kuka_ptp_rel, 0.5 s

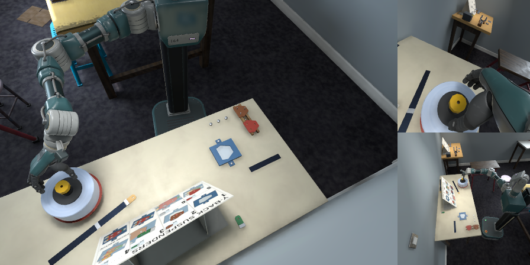R joints 88 65 -81 80 49 -82 98, 636 -489 181, 29 7 -95, 24 -97 0, 83, tips 15 -3 124, 21 96 125, 4 96 125, -12 96 122, -28 101 104. Torso joints 632. Base. Camera 969 -130 954, -48 14 -87, 21 98 4

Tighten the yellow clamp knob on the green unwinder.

PTP_REL {A1 5.90, A2 2.89, A3 0.80, A4 7.71, A5 -2.63, A6 -4.45, A7 1.81}
GRIP(83.7)
SET_little({little_x -0.1, little_y -1.3, little_z 0.5})
SET_base({forward -0.1, left -0.1, turn_left 0.04})
